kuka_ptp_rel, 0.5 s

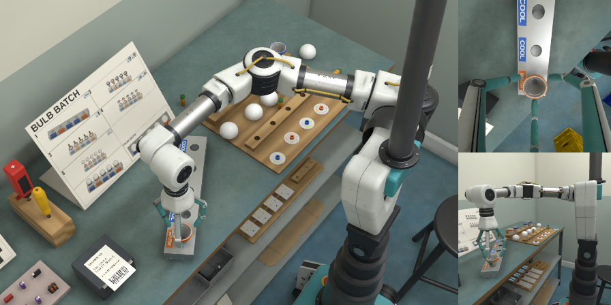R joints 100 -16 -95 68 -84 86 79, 420 288 76, 0 0 -100, -100 -7 0, 71, tips 0 -42 200, 36 21 200, -36 21 200. Torso joints 292. Base. Camera -160 900 1488, 35 -50 -79, -82 -57 0

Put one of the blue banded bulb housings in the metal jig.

PTP_REL {A1 2.14, A2 10.58, A3 1.62, A4 8.94, A5 1.14, A6 1.82, A7 -1.04}
GRIP(70.6)
